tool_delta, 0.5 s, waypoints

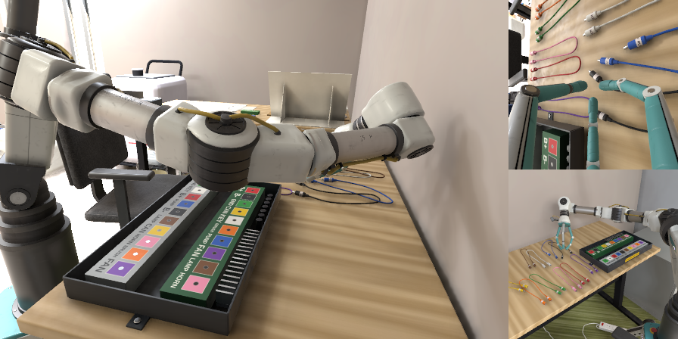R 154 296 751, -41 71 57, 42 70 -57, 21, tips 0 -17 199, 15 9 200, -15 9 200. Base. Camera 346, 1 36 93, 100 -2 0

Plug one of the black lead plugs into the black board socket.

R508498552500499499500t500500500i500499500m501500500 B500500500
